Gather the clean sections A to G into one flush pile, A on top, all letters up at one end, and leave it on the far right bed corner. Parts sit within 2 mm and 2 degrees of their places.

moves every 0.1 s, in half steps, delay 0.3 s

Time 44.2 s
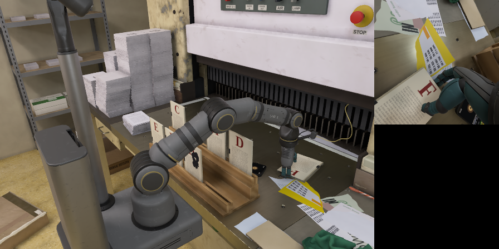C525 R589666492537581546450559437054t513506604i518572605m504573605e516590454

hold
hold
R497494497
R491488495501498498500
R478470495497492497500
R464452501492484493500t500503500i500497500m500497500
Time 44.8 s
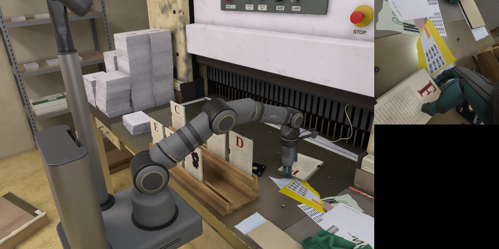C525 R590666492537581546450559437054t513506604i518572605m504573605e517591454

R448434510485476489500t500509500i500491500m500492500
R433424518479466487500t500512500i500488500m500488500
R420418526474458483500t500512500i500489500m500488500
R410412531471452480500t500502500i500498500m500499500
R401410537470446477500t500506499i500496499m500499499
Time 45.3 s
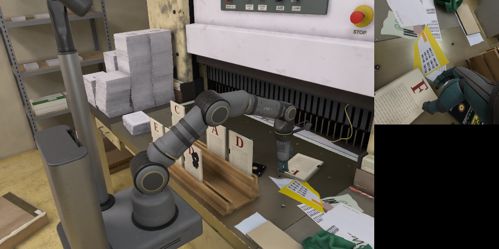C525 R584658493536581545458558430044t513511605i518567605m504568605e512584454

R394410541470442475500t500502500i500498500m500497500
R386410544470438475500t500501500i500498500m500498500
R381412547471436473500t500505499i500496500m500497500
R378416550473436474500t500499500i500501500m499500500
R375420551473434474500t500504500i500498500m500499500
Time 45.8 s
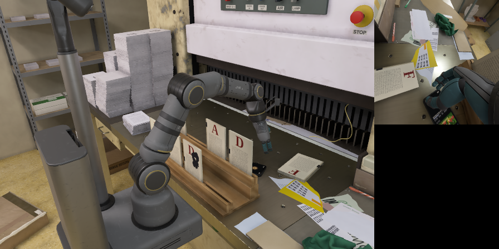C525 R565642499534585541494546411027t513520604i518558605m504560605e495570454

R375424553475434475500t500499500i500501500m500499500
R372430555475432475500t500502500i500498500
R370436556477432475500t500499500i500501500
R370444556477432475500
R370452556477432475500
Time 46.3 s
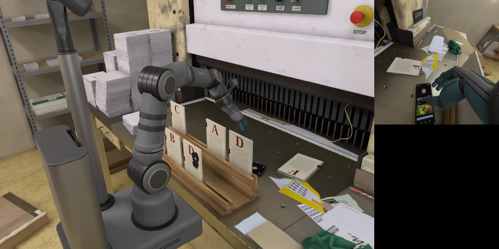C525 R541625509531586540541526412023t513522604i518557605m503558605e475561449

R370460554475432475500
R370472554474432477500
R372482550474432477500
R372490548474432477500
R375498547472432476500
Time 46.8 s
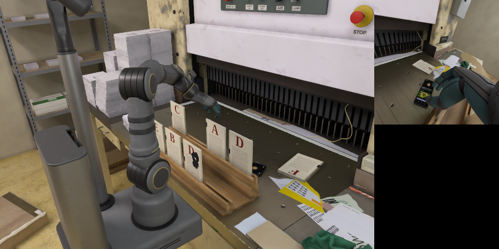C525 R515615520528588539579503438024t513522604i518558605m503558605e463559442

R378506544473434474500
R381512543471436472500
R386516538472436470500
R391518537472438470500
R398520534473442468500
